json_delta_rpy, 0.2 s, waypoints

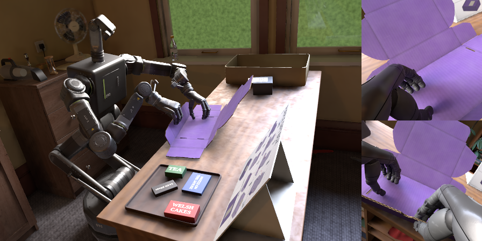R 496 -34 839, 9 27 -96, 99 9 12, 0, tips 14 34 123, 20 45 123, 4 48 124, -12 49 122, -28 49 110. L 555 84 801, 10 -35 -93, -99 4 -12, 41, tips 16 -21 123, 21 -76 125, 4 -78 125, -12 -79 122, -27 -80 109. Base. Camera 1109 -1166 1446, -42 80 -43, 90 41 -12

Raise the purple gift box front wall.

{"right": {"position": {"x": 4.7, "y": 2.7, "z": -2.7}, "rotation": {"roll": -0.3, "pitch": 1.2, "yaw": -1.0}, "thumb": {"thumb_x": 5.3, "thumb_y": 32.2, "thumb_z": -15.1}, "index": {"index_x": -1.6, "index_y": -15.7, "index_z": -8.7}, "middle": {"middle_x": 0.5, "middle_y": -5.7, "middle_z": -3.8}, "ring": {"ring_x": 0.7, "ring_y": -3.7, "ring_z": -1.7}, "little": {"little_x": -0.1, "little_y": -0.1, "little_z": 0.0}}, "left": {"position": {"x": 4.2, "y": 11.2, "z": 24.2}, "rotation": {"roll": -0.8, "pitch": -0.5, "yaw": -1.0}, "grip": 0.29, "thumb": {"thumb_x": -2.0, "thumb_y": 5.0, "thumb_z": 1.0}, "index": {"index_x": 0.0, "index_y": -2.0, "index_z": 0.0}, "middle": {"middle_x": 0.0, "middle_y": -1.0, "middle_z": 0.0}, "ring": {"ring_x": 0.0, "ring_y": 0.3, "ring_z": 0.0}, "little": {"little_x": 0.1, "little_y": 0.2, "little_z": 0.0}}, "base": {"forward": 0.2, "left": 0.1, "turn_left": 0.0}}
